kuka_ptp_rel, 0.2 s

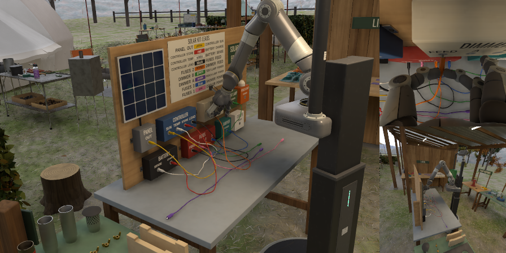R joints -18 31 -3 122 -7 -3 101, 622 149 220, 47 11 -87, 23 -97 0, 5, tips 0 -17 159, 30 95 176, 0 11 161, -30 94 176. Torso joints 897. Base. Camera -923 1365 851, 78 -53 -33, -57 -82 -4

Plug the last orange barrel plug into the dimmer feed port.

PTP_REL {A1 0.70, A2 0.01, A3 0.44, A4 -0.34, A5 -0.29, A6 0.37, A7 -0.28}
GRIP(0.0)
SET_thumb({thumb_x 0.0, thumb_y 6.5, thumb_z -4.4})
SET_middle({middle_x 0.0, middle_y -8.1, middle_z -8.0})
SET_ring({ring_x 0.0, ring_y 1.6, ring_z 0.3})
